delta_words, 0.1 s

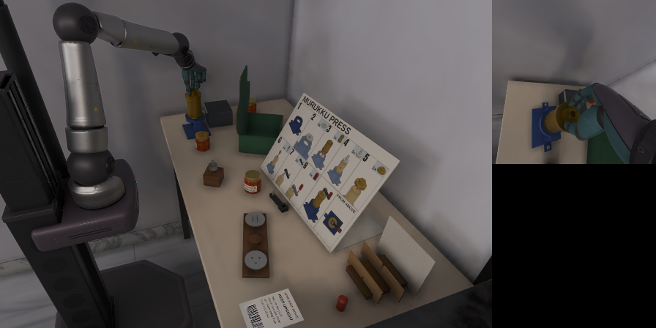R -206 546 1231, -1 100 0, 28 1 96, 28, tips 15 25 124, 23 68 125, 6 69 125, -9 40 59, -21 40 53. Base. Camera 731, 0 59 81, 100 -1 0

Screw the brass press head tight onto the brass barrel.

R left 1 up 1 away 1 cw 13 tipright 1 close 14t499500500i500499500m500499500r500500502l500500501 B500500500
